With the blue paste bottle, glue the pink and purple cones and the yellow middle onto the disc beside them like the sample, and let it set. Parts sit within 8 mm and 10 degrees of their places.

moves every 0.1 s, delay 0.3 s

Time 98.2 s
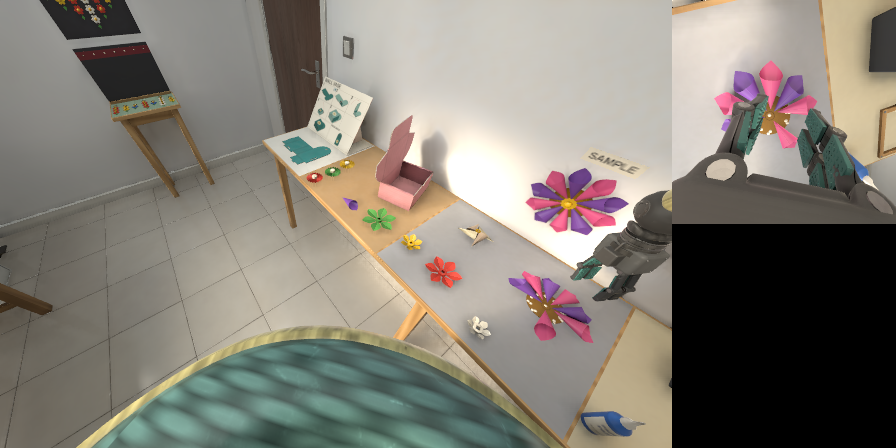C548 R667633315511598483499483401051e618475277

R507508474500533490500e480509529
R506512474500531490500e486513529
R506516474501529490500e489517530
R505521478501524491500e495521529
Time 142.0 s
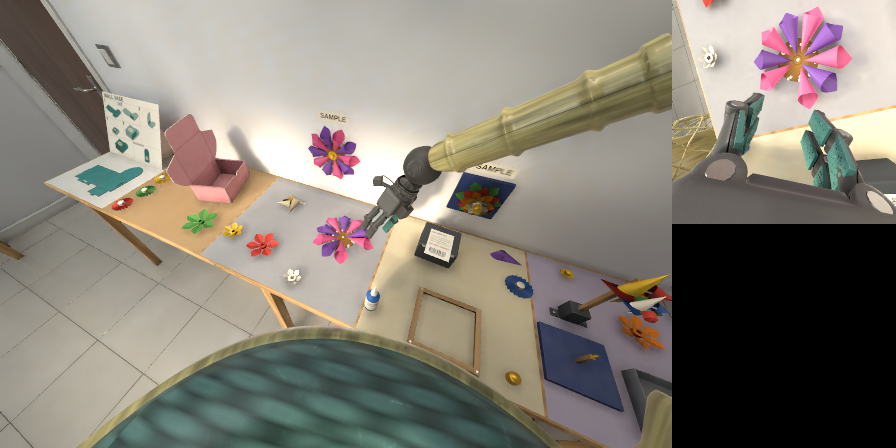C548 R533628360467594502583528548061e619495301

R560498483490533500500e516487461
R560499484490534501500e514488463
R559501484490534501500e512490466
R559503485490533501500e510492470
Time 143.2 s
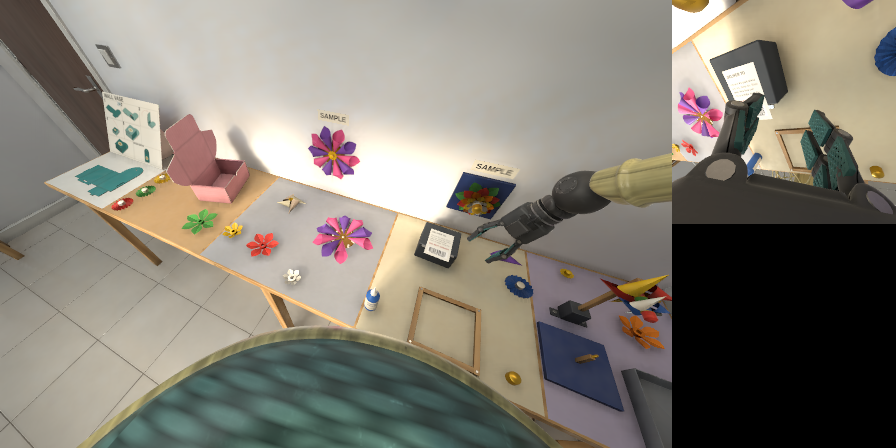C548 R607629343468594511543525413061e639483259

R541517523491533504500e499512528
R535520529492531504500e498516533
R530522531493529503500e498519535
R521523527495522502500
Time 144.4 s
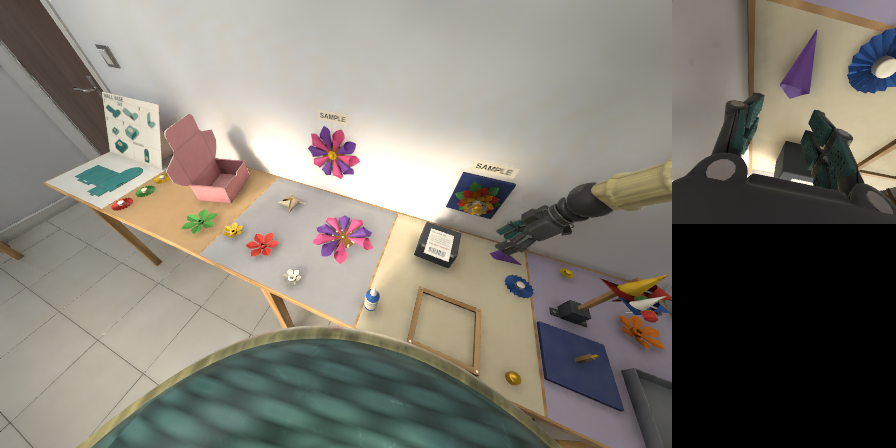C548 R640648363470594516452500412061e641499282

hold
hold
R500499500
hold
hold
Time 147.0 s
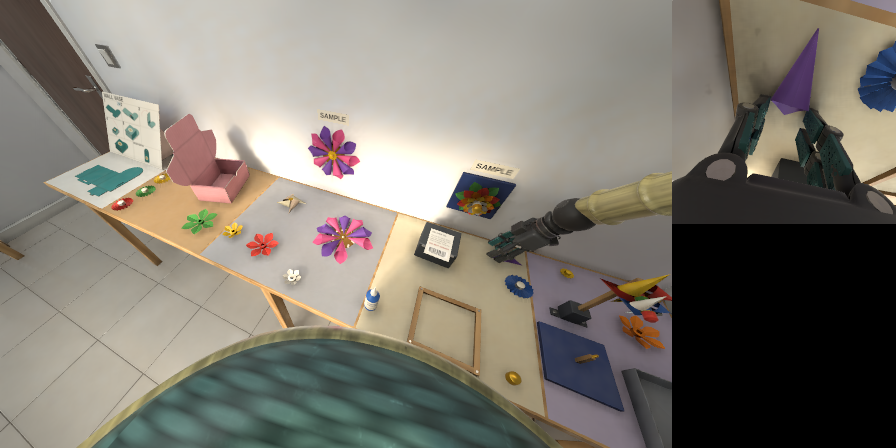C548 R639660361470594516452500412046e644506286

R497476495500497498500
R493467489500494497500
R483463476501486495500e483464478
R474465465501479492500e478460475
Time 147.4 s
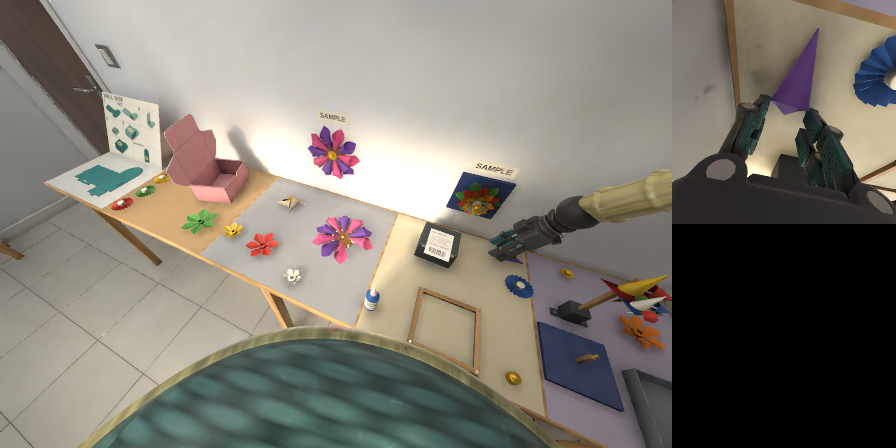C548 R639657361470594516453500412045e643504284

R465469464501473491500e469460483
R457474469500469490500e462463492
R449478479499467491500
R445481488498467492500
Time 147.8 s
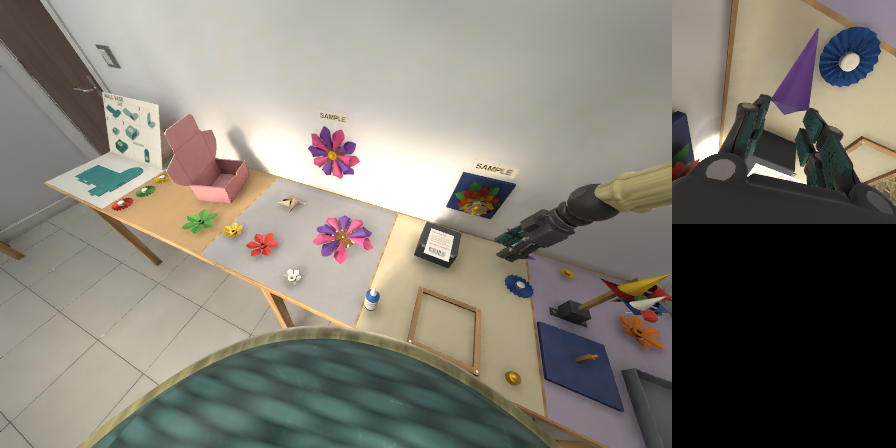C548 R630642350475596512475505403045e636489276

R442484496498466493500
R440487501498466494500
R439489505497466495500e460490518
R439492508496467496500e464495520
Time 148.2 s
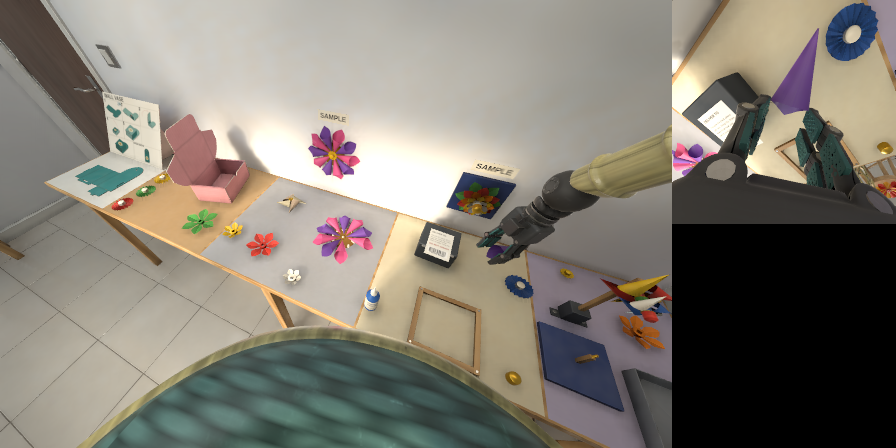C548 R609632341485599501524505403045e618475275

R440496510496467497500e467500524
R440499511495466498500e470504526
R439503512494466499500e473509529
R440506513494467499500e475514531
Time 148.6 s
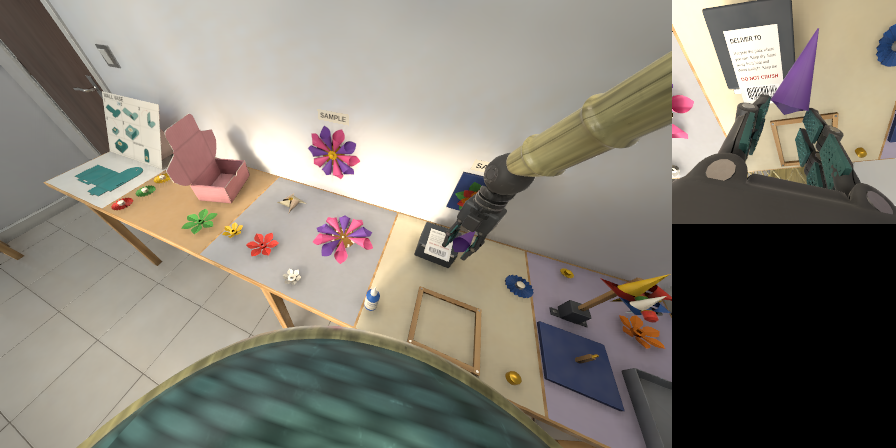C548 R583628344495600492569497427045e599469283

R441509514494467500500e478518534
R443512513493467501500
R444515513492467502500
R445519513491468503500
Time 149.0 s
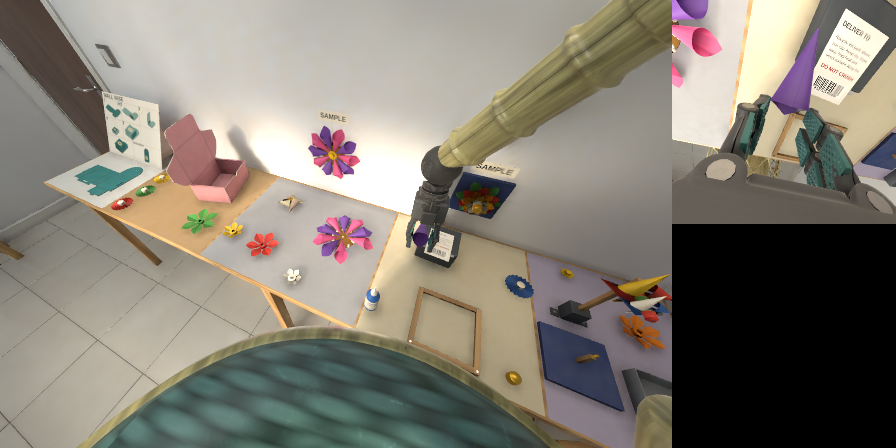C548 R557630349505598483595490471045e585472295

R448523512491470504500
R454526510492473504500e484537537
R466526508494479503500e487534531
R477524505496485503500
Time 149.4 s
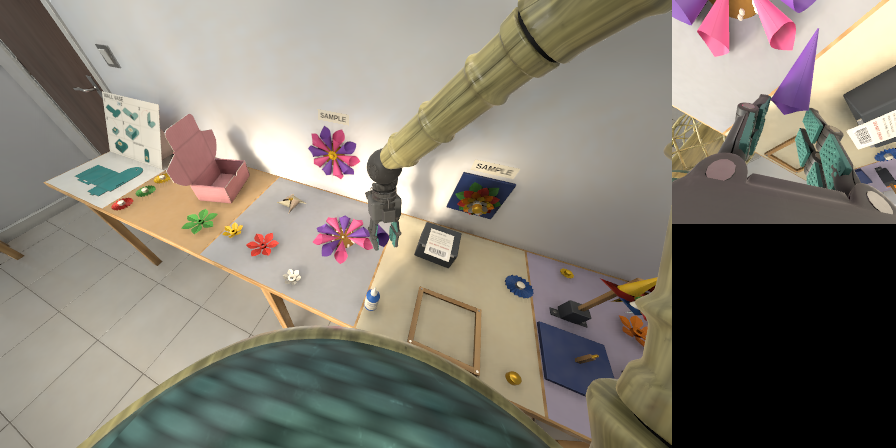C548 R533637354513596474598493521045e575483312

R487519502498492502500
R494512501500497501500
R498506500
hold
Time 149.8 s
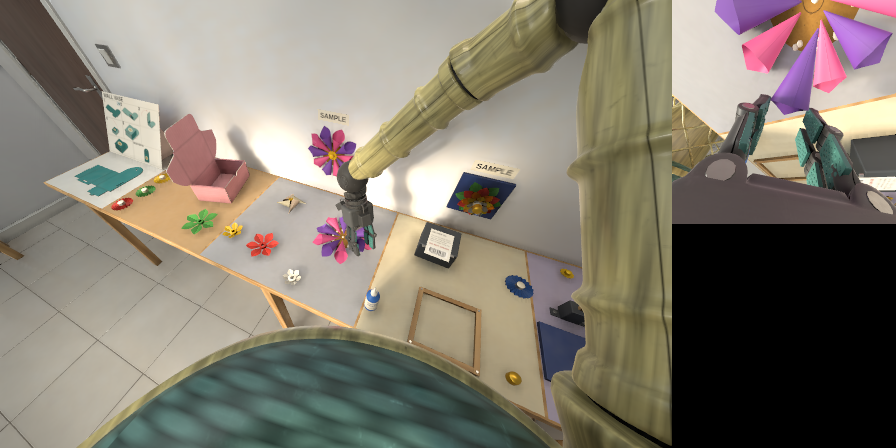C548 R519648357517594470588500548045e568498325

R501500500
hold
hold
hold
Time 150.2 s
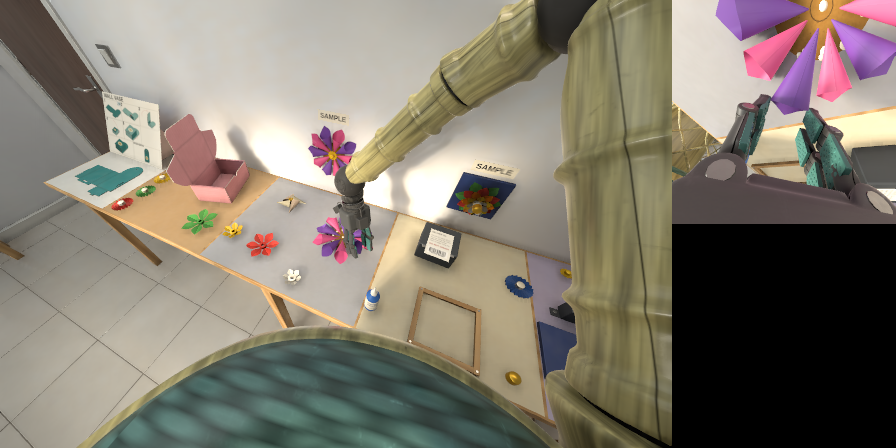C548 R518650357517594470587500549045e566500327

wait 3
R501505499500499500500
R502510499
R502513499499499500500
R502514500500499500500
R501514500
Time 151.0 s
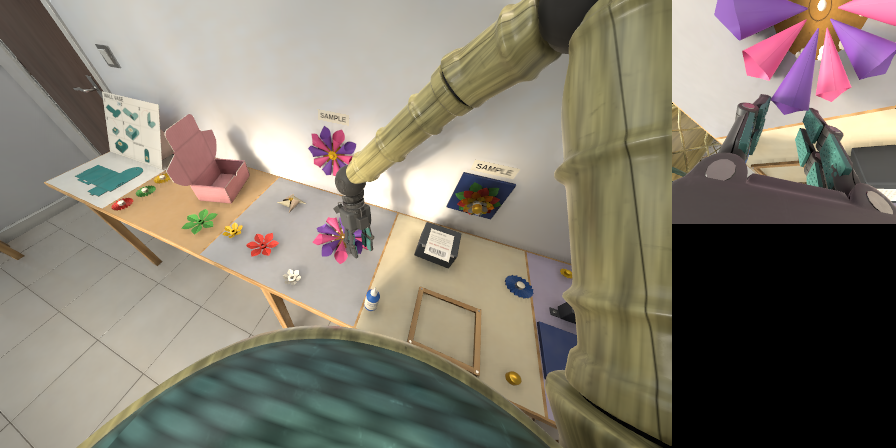C548 R519651357517594470587500550045e566501328

R500512500
R500509500
R500507500
R500504500
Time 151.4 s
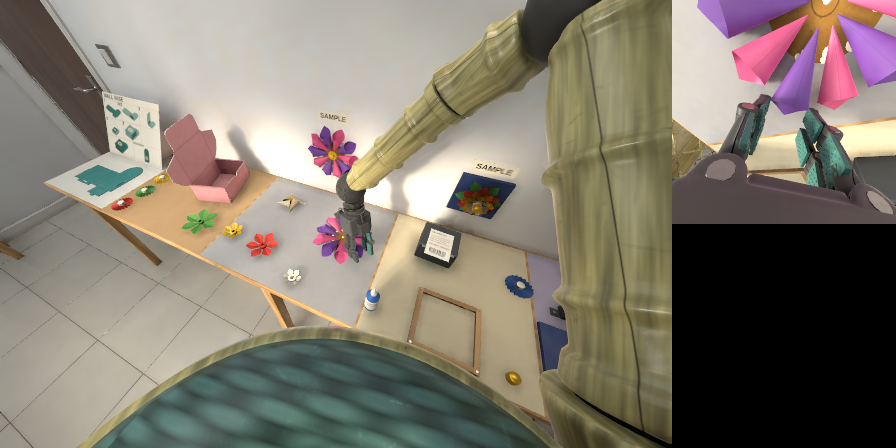C548 R520657357517594470586500551045e565504330

R499502500
hold
R500501500500500500505
hold
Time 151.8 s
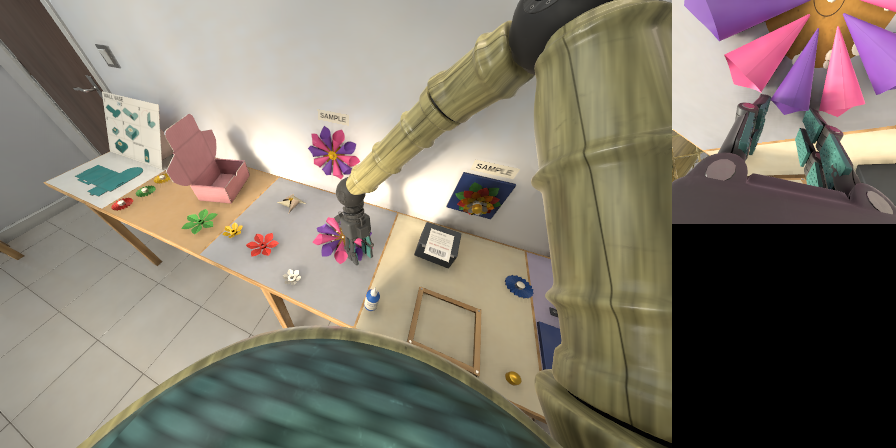C548 R520660357517594470586500551045e564506331

hold
hold
hold
hold
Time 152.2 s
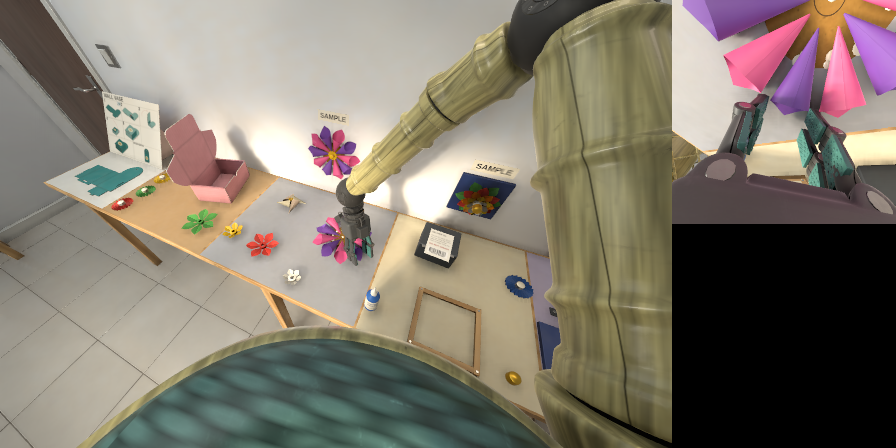C548 R520661357517594470586500551051e564507332

R500494499
R501486499e507493495
R505476499501502499500
R511468499502506499496
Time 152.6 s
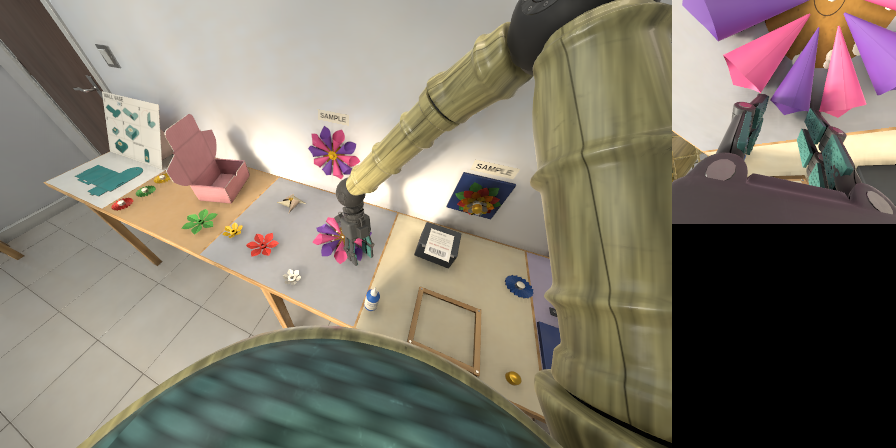C548 R520661357517594470586500551051e564507332

R525463497504513497500
R540463496506520495494
R549468494507525494500e519464465
R553474494508527494494e518468466
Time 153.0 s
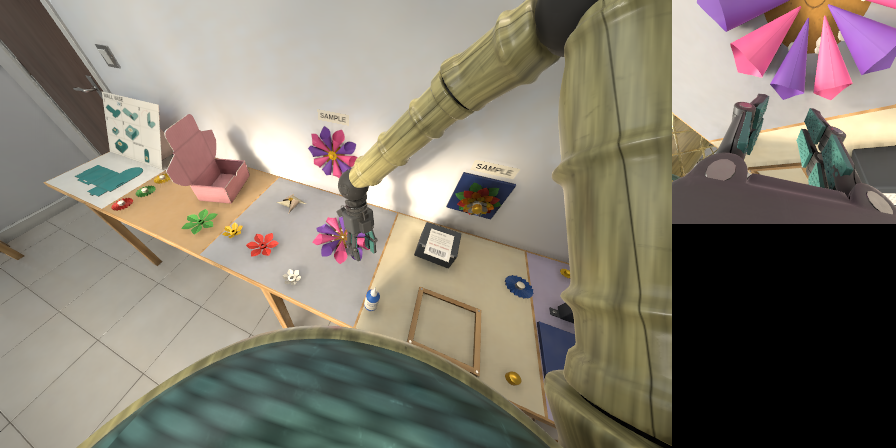C548 R522651356517594471588498547047e567499326

R555478493508527494500e515470467
R556481492508527494500
R557485491508527495500
R558488490508527496500
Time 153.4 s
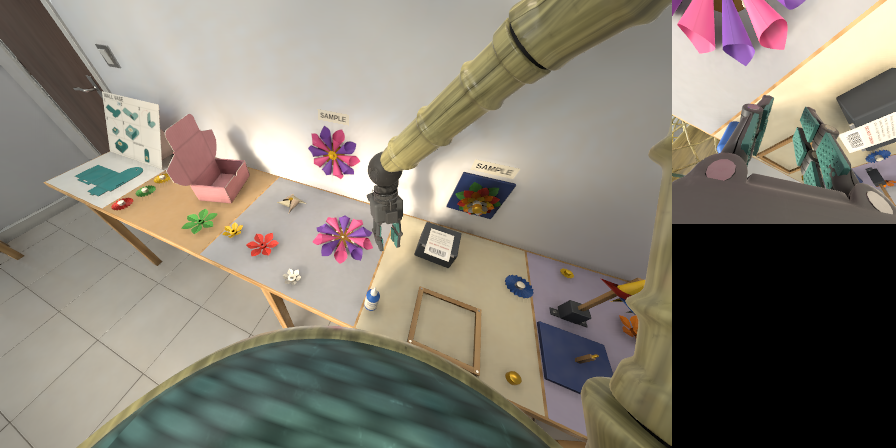C548 R542637354515596476598488513036e575483312

R559491490508528496500e511484475
R559493491508528496500e511488478
R559497491507527496500e511492483
R560500491507526497500
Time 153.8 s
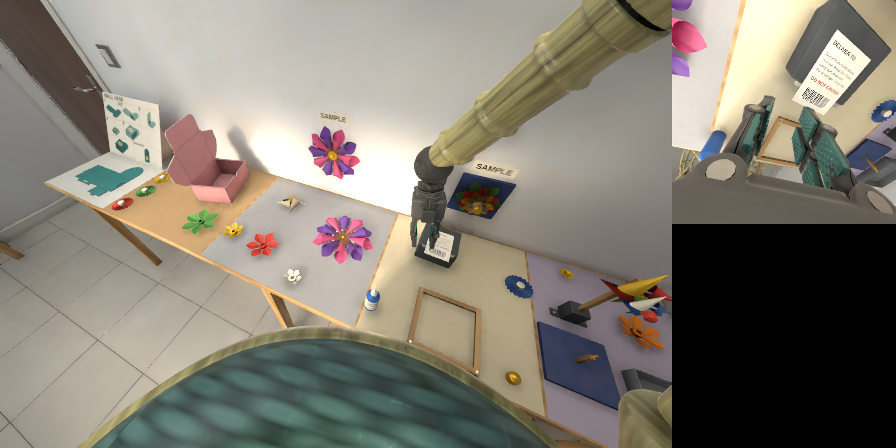C548 R567630351513598482594482471036e581473298

R560504492507525497500
R560506493506523498500
R559507494505521498500e523505496
R560509495505519498500
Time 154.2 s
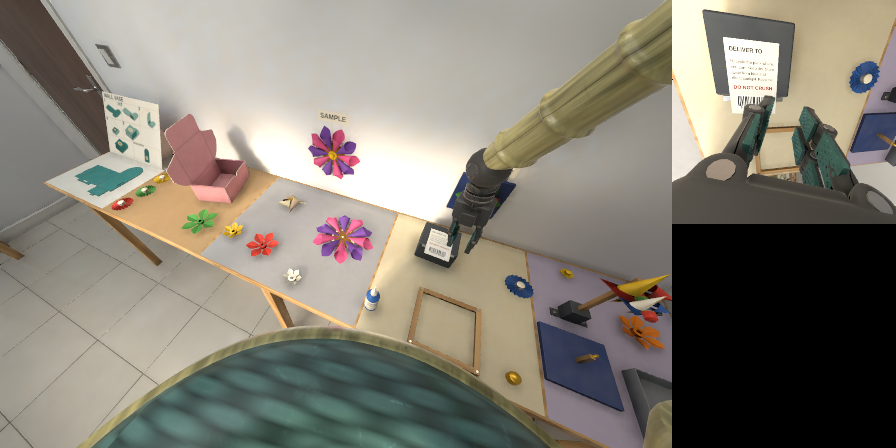C548 R593628347511599488573484434036e588469290

R560510496505516499500
R559510497504513499500
R560510498503511499500e534515496
R560511499503510499500e536517495
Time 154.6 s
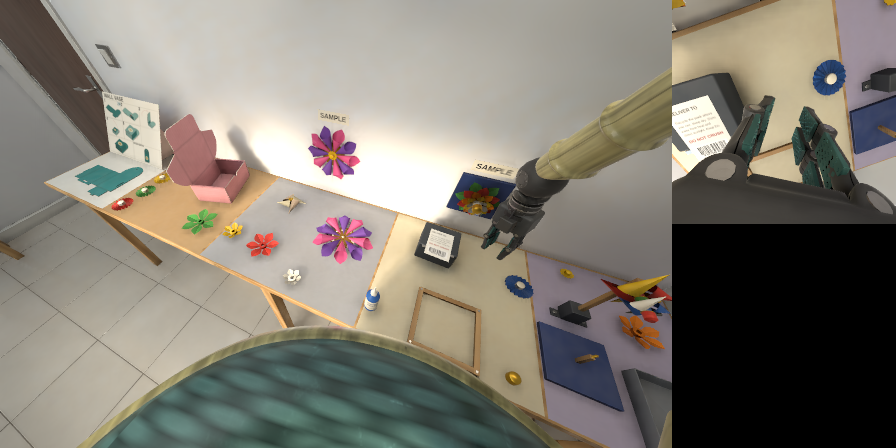C548 R619632344510599494547490412036e598471287

R560511499503509499500e536519495
R559512499502509500500
R559512500502508500500
R559513500502507499500
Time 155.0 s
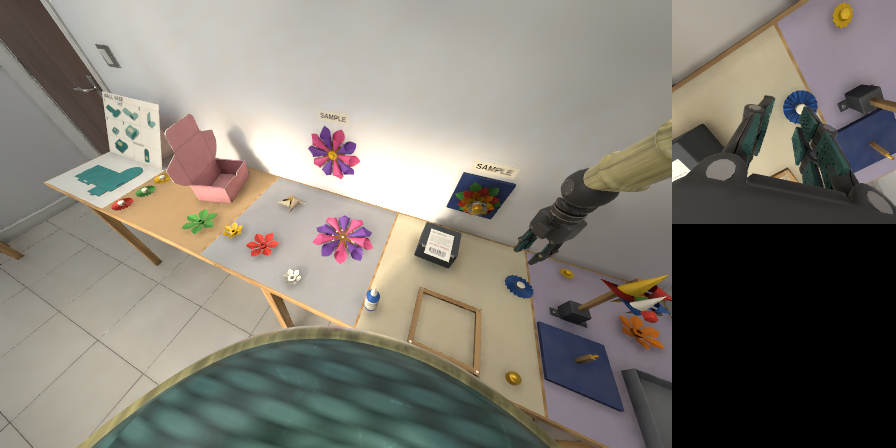C548 R645636343509600497530495405036e614477284

R556514500502506499500
R551515500502505499500e531526494
R541515501502504499500
R529514501501503500500
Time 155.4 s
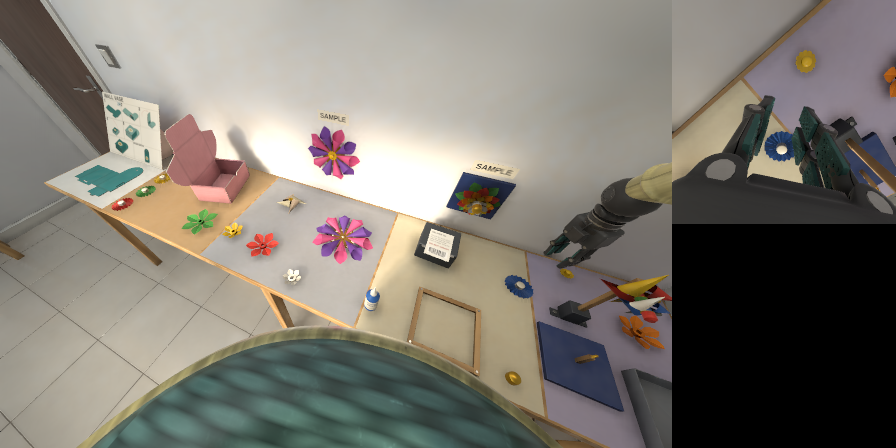C548 R671641343508600499518498402036e629487281

R516511501
R506508501
R501504500
hold
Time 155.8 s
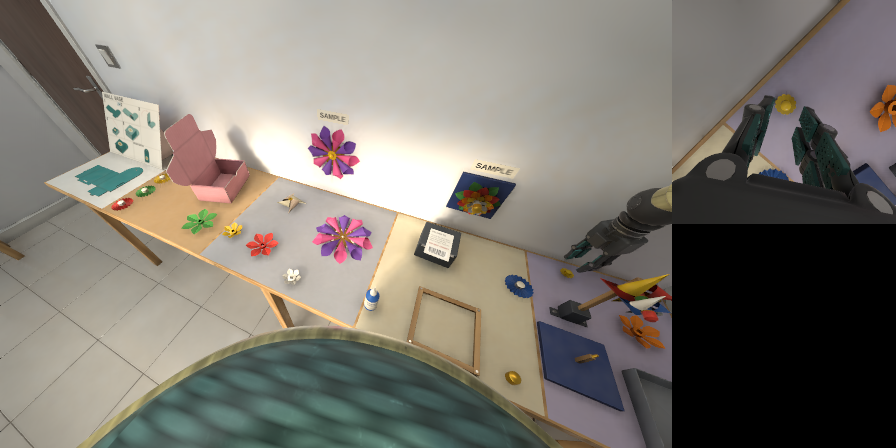C548 R689648343508600500511500401036e641497279

hold
hold
hold
R499499501
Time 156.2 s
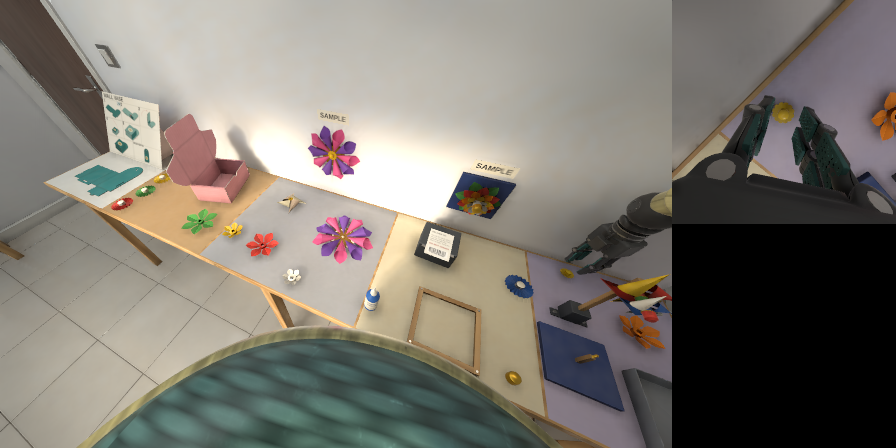C548 R691650343508600501511500401036e642499280

hold
R499499501
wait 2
R498504499
R497510498
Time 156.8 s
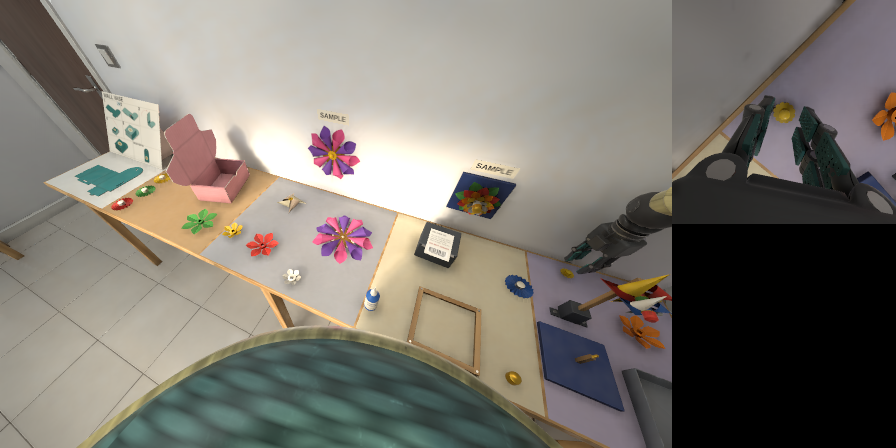C548 R691650343508600501511500401036e642499280

R497515498
R498518499
R499517499
R499514499
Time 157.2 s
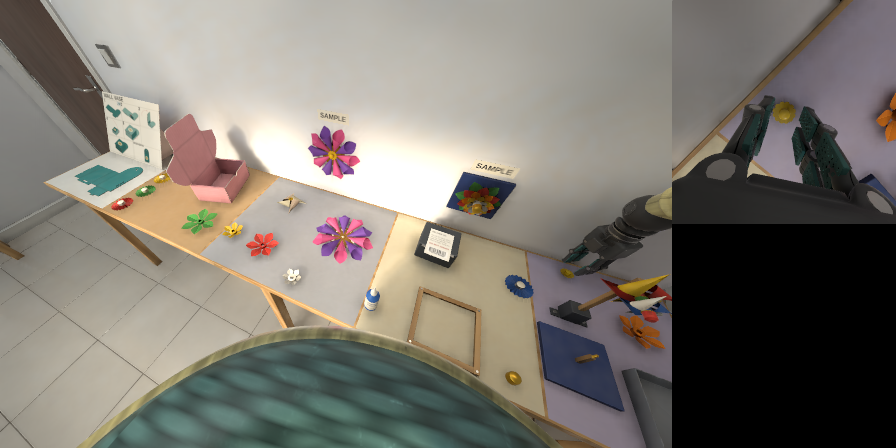C548 R690653343508600501511500401036e642500281

R499509499
R499505500
hold
R499500500
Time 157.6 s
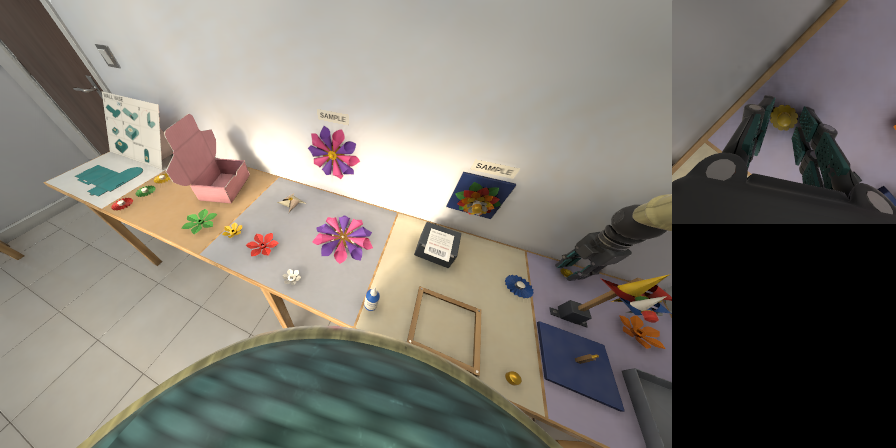C548 R690660342508600500511499401036e644504285

R499500500500500499475
hold
hold
hold
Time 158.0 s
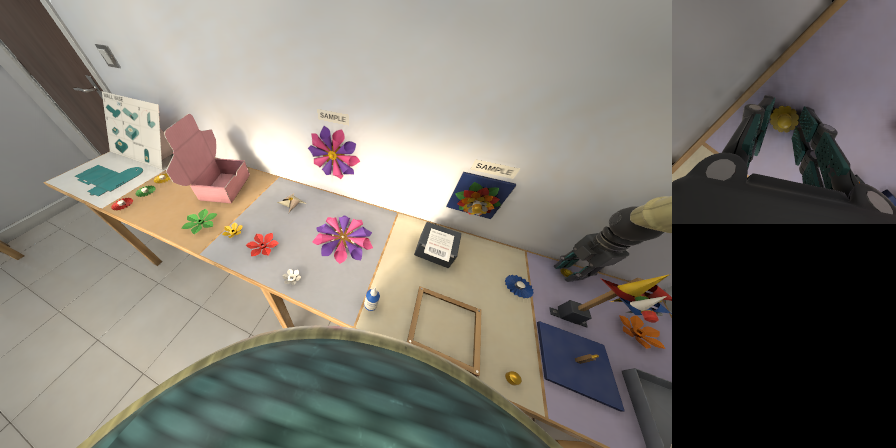C548 R690661342508600501511500401036e644505285

hold
hold
R500495500
R499488500
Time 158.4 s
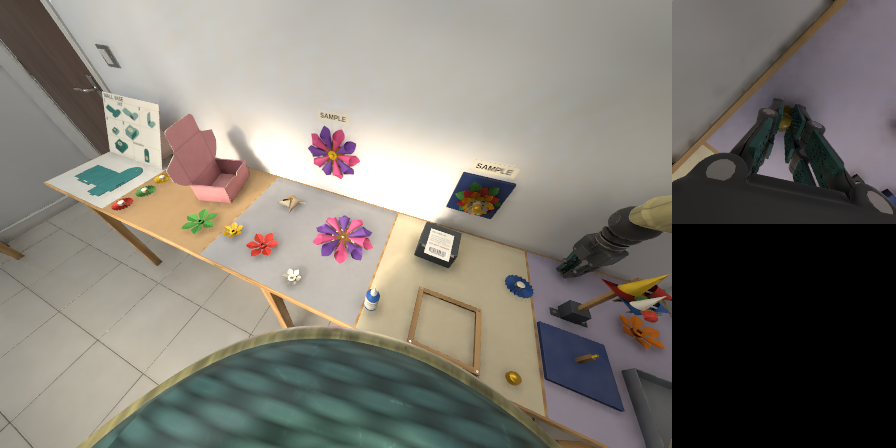C548 R690661343509600501511500401014e643505286

R492476500e495483488
R482468500500499501500e490475486
R467465500500497501500e480469490
R455467501500496501500
R447471502499495501500
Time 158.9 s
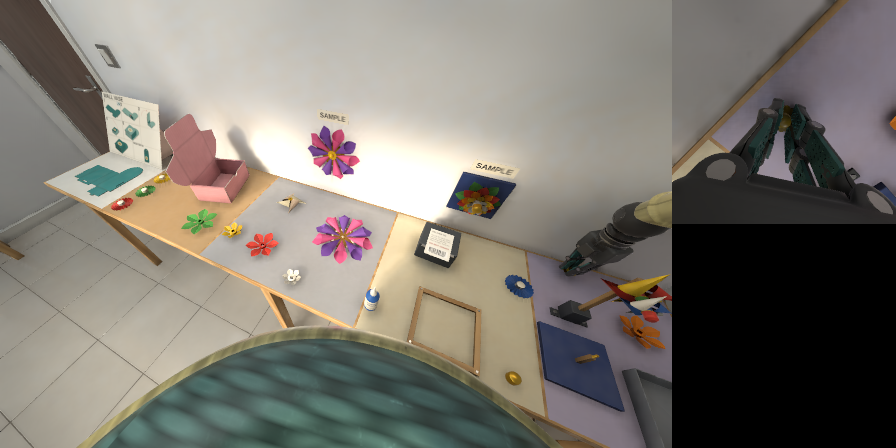C548 R688656342509600501511500401014e642501283

R443475502499493501500
R442479503499491502500
R441481504500490502500e476479494
R440484506500489502500e477481495
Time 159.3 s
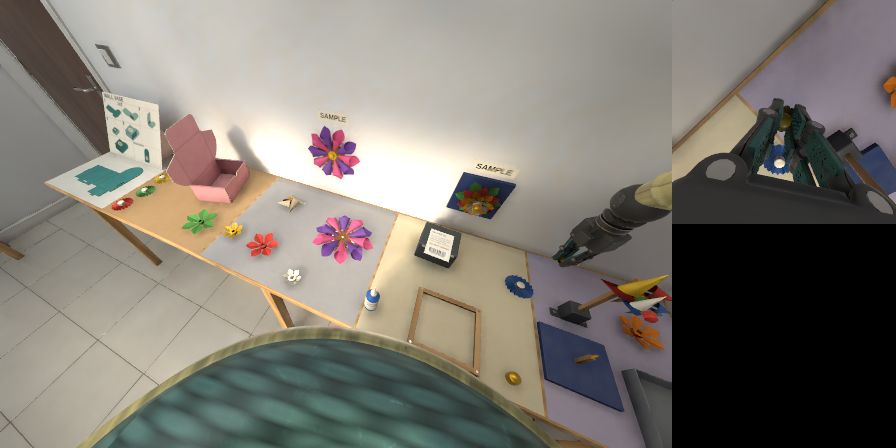C548 R671642343508600502517500401014e631487280

R439487506499487502500e477484498
R439490508499484502500
R439492509499482502500
R439494510499480502500
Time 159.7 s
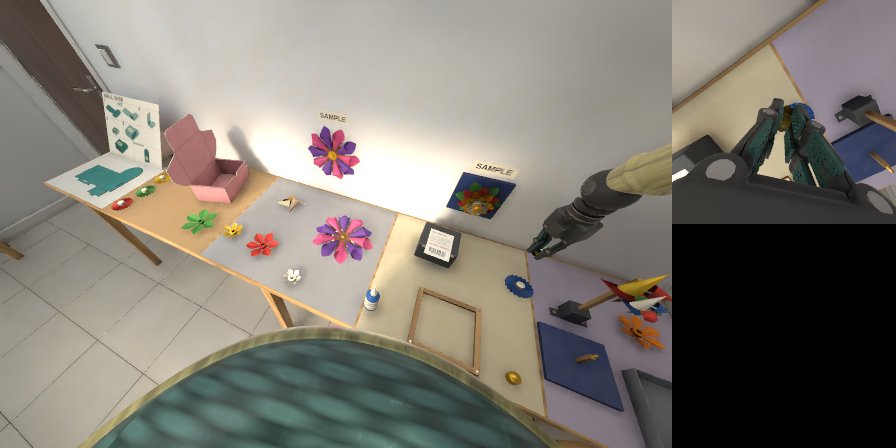C548 R646634344506600502531500405014e618477279

R439496512500478502500e487496505
R439498513500477502500e490499507
R439499513500476502500e490500509
R439500514500474502500e490502512
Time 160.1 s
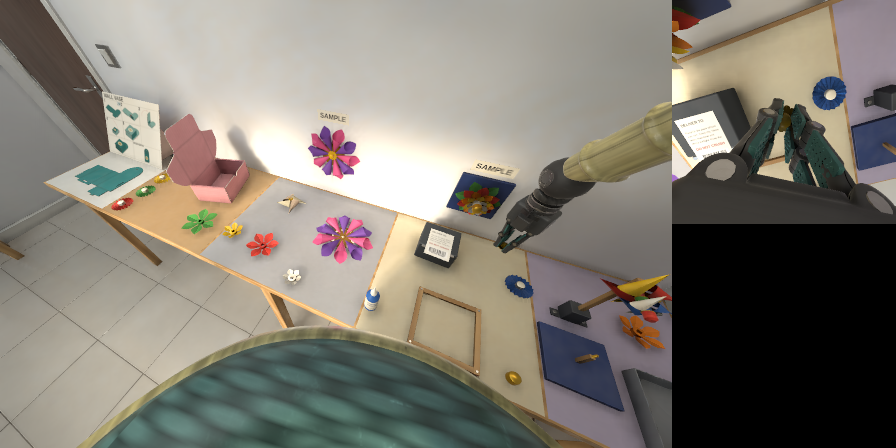C548 R620630348504600502555499416014e607472281

R439500515500473502500e491504514
R439501515501473502500e491506515
R439502515501472502500e491508518
R439503516501472501500e491511520
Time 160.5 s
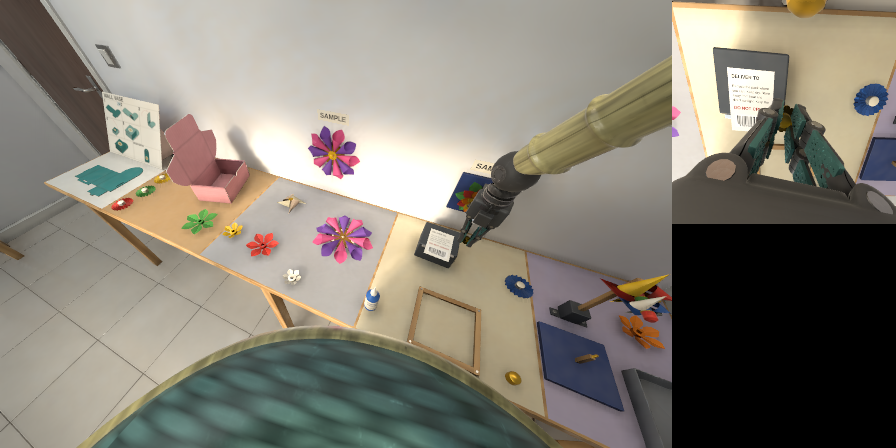C548 R594629353501600503581500441014e601471285

R440504517501471501500e491513522
R440506518501470501500e490515525
R441507519502469502500
R441509519502469502500
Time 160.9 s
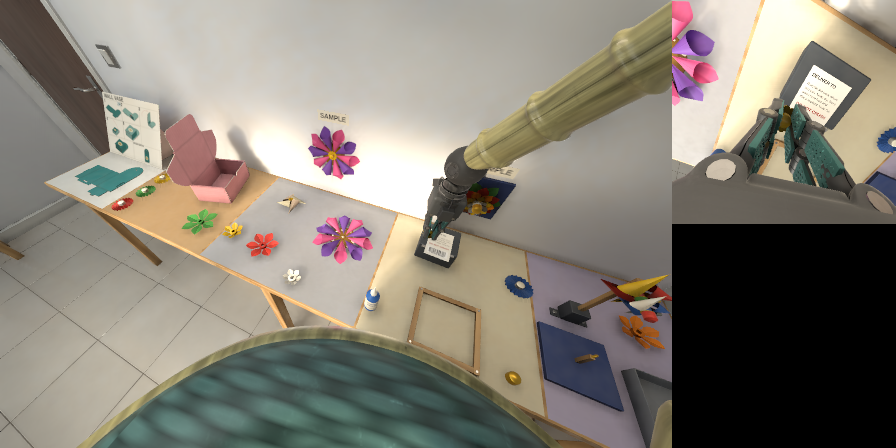C548 R568630359499600503598502478014e595474293

R442511520502469501500
R443514521502468501500e486526532
R444516521503468501500e487529533
R448518520503470500500e485531532
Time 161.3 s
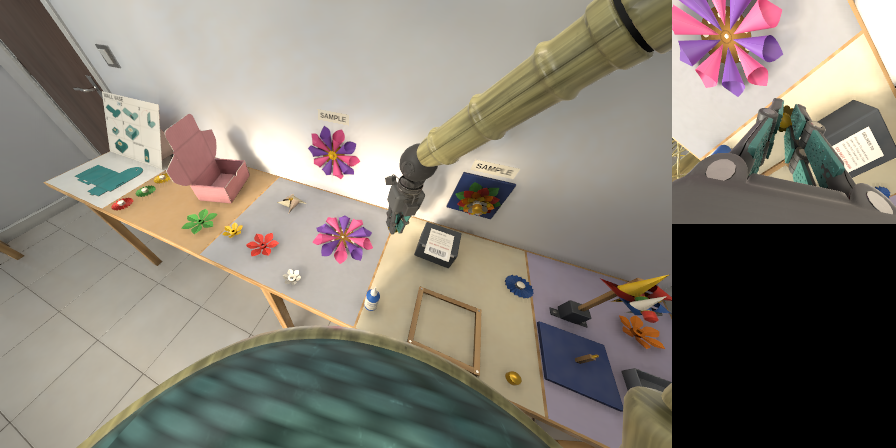C548 R542633367496600504597503524014e589481304

R452520518503472500500e484531531
R461521515502477501500e485528526
R473520512502484501500e487523520
R485517507501491501500
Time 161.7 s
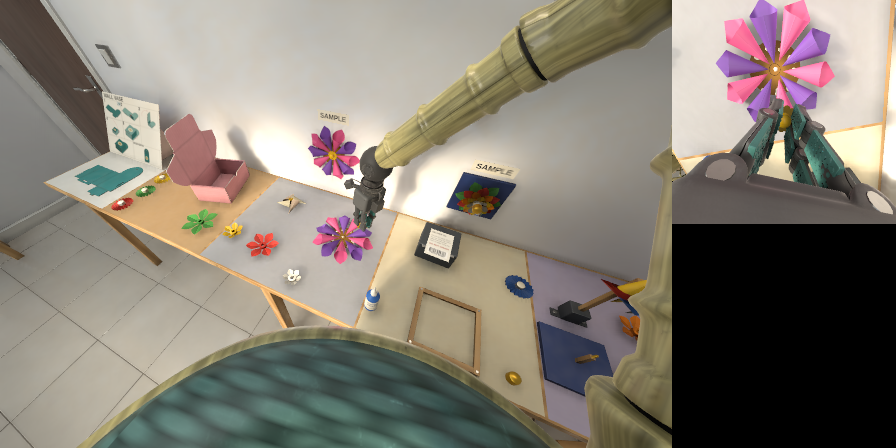C548 R519640375494600504576501565014e582493318

R493512503501496500500
R498506501
R498502500
R500500499
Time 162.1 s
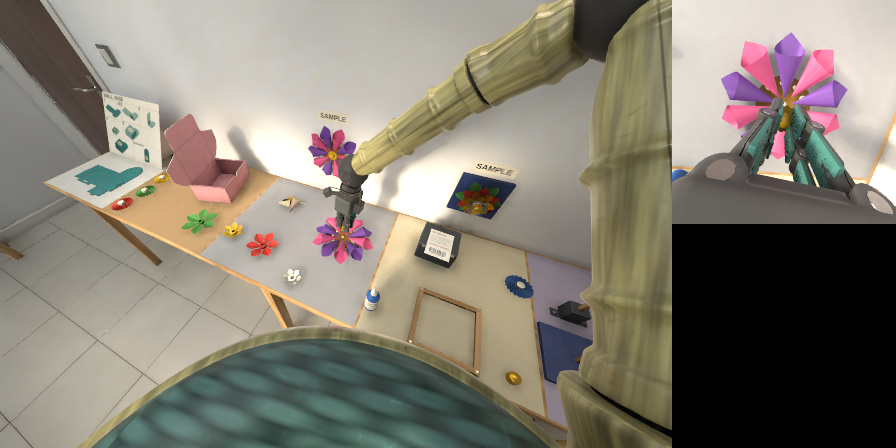C548 R506648380493600504557501582014e577503327

hold
R500501500
R500504500
R500509500
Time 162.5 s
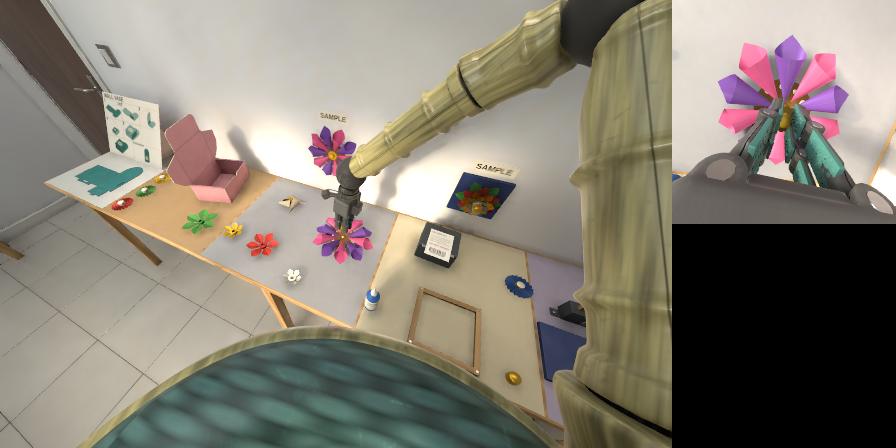C548 R506650380493600505556500583014e575503328

R500513499
R500515499
R501515500
R500514500
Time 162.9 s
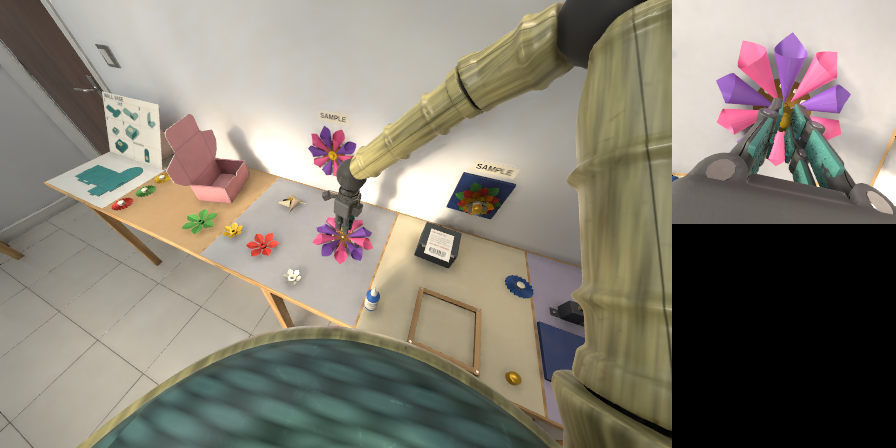C548 R506652380493600505556500583014e575504329

R500511500
R500507500
R500504500
R500502500
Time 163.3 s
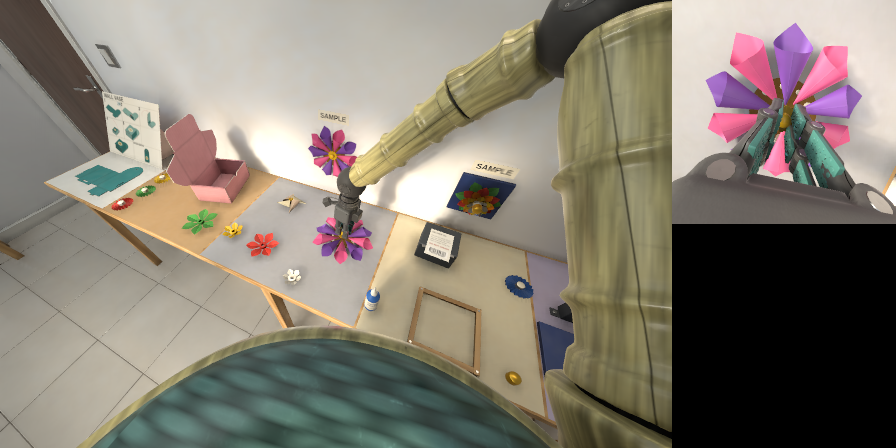C548 R506658380493600505556500583014e572508331

hold
R500500500500500500510
hold
hold
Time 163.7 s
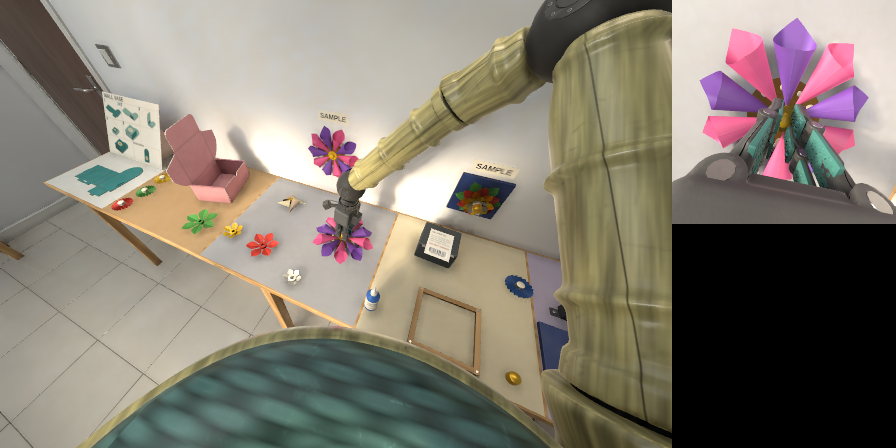C548 R506661380493600505556500583014e571509332

hold
hold
hold
hold
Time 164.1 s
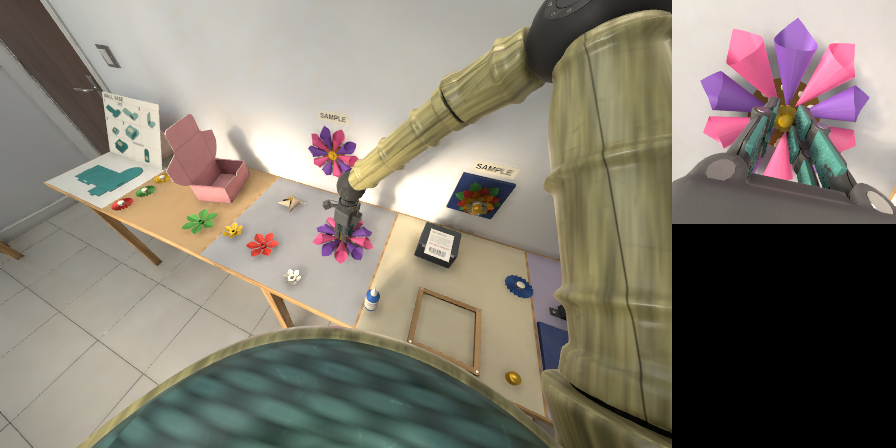C548 R506661380493600505556500583024e571509332

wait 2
R500500499
hold
R500500500
hold
R500499500
R500493500e508499498
R500485500e511494495
R501472499e512485489
R501459497499499500518
R503447492498499498500
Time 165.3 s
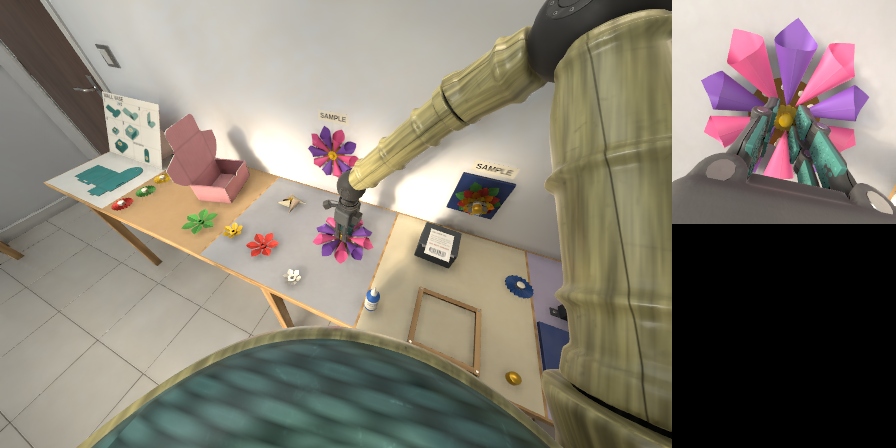C548 R506660380493600505556500583024e572509332

R505440487498500497537
R505438483498500497500e516466469
R504442481497500497523e516471470
R505452482497500497500e512476474
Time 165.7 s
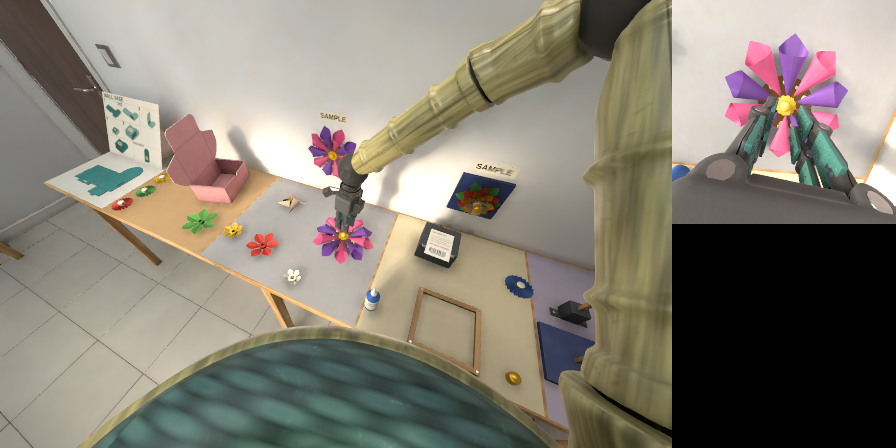C548 R507643379494600504555500583036e578499325

R504463484e509481478
R501475489499500499500e506488485
R501485493499500499500e504494492
R501494497499500499500
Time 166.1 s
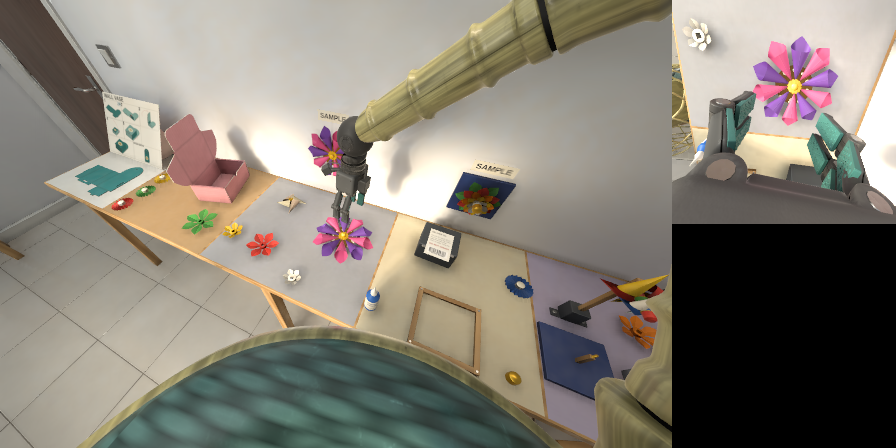C548 R509618371498600501555500583080e584486311

hold
hold
hold
hold
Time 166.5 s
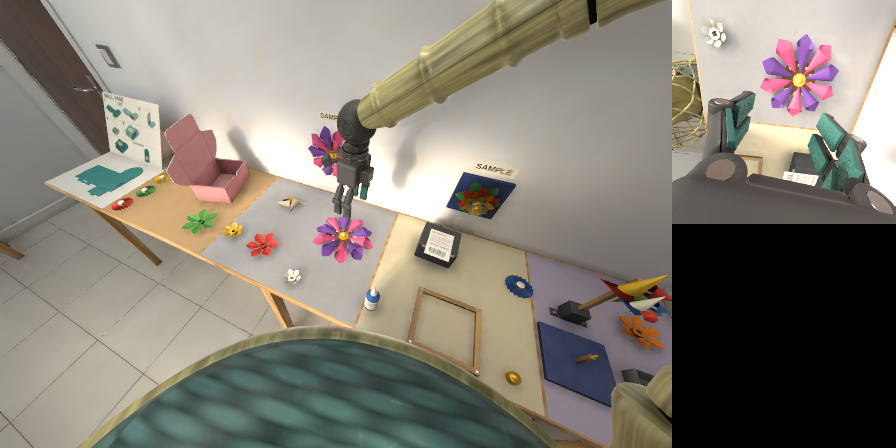C548 R510611368500600500555500583080e586482307

hold
hold
hold
hold
